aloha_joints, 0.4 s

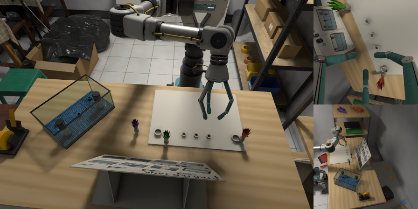R joints 112 20 -90 95 -104 84 126, 626 56 150, 46 4 -88, -58 77 -27, 48, tips 0 -30 199, 26 15 200, -26 15 199. Torso joints 238. Base. Camera 1099 -83 795, -61 -10 -79, -14 99 -2
[1.949, 0.353, -1.568, 1.666, -1.808, 1.471, 2.192, 0.27, 0.000, -0.030, 0.199, 0.026, 0.015, 0.200, -0.026, 0.015, 0.199, 0.238, 0.000, 0.000, 0.000]

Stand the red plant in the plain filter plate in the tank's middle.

[1.910, -0.026, -1.533, 1.167, -1.736, 1.532, 2.223, 0.27, 0.000, -0.030, 0.199, 0.026, 0.015, 0.200, -0.025, 0.015, 0.199, 0.238, 0.000, 0.000, 0.000]
